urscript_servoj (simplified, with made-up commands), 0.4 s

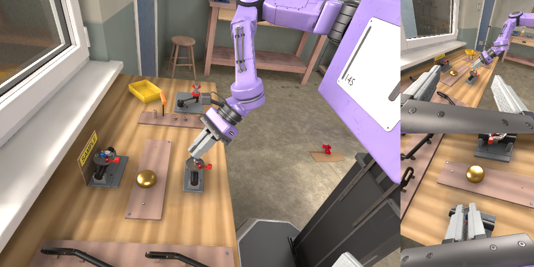R joints 92 36 58 125 10 63 72, 454 -38 849, 56 30 -77, 47 -89 0, 10. L joints 93 125 67 124 8 -72 92, 341 334 1029, 44 -89 -11, -90 -44 -5, 94. Torso joints 755. Camera 480 407 1272, -6 -78 -63, -99 -1 11
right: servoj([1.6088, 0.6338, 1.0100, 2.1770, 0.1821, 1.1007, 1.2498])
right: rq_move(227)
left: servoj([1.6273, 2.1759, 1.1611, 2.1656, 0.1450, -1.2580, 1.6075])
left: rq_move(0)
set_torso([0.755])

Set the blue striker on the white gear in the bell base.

right: servoj([1.5815, 0.6242, 1.0023, 2.1561, 0.1518, 1.0927, 1.2653])
right: rq_move(255)
